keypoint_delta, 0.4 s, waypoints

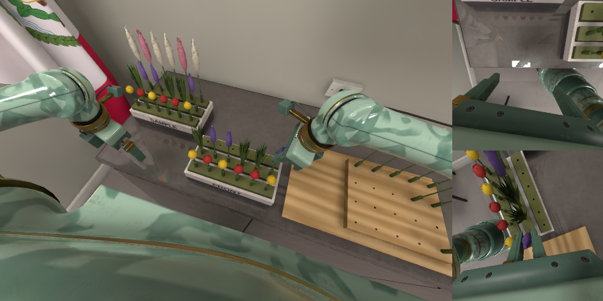R 141 425 230, -29 94 18, 50 -1 87, 16. L -284 435 264, 3 100 6, 85 0 -53, 110. Base. Camera 637, 0 86 50, 100 0 0

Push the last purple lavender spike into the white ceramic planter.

R500503500502501505497501497 L499500500503499502501500499 B500500500
